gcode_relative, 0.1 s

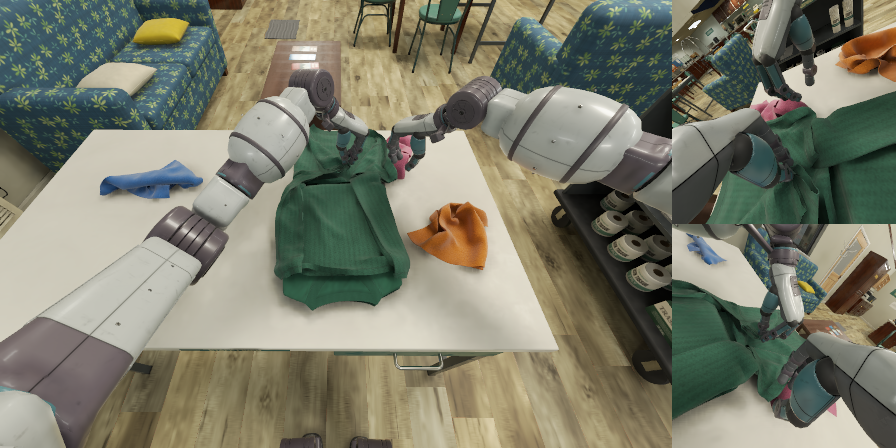R 786 -194 892, 0 0 -100, 78 63 0, 26, tips 21 34 153, 30 81 155, 6 81 154. L 837 -39 859, -4 8 -100, -42 90 9, 0, tips 22 -48 154, 31 -66 156, 6 -60 154. Base. Head 0 55. Camera 193 0 1421, 57 0 -82, 0 -100 0

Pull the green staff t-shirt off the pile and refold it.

T1 G91 G1 X0.5 Y1.0 Z-2.5 A0.0 B0.0 C-1.0 S26.7
T2 G91 G1 X0.0 Y-0.5 Z-0.5
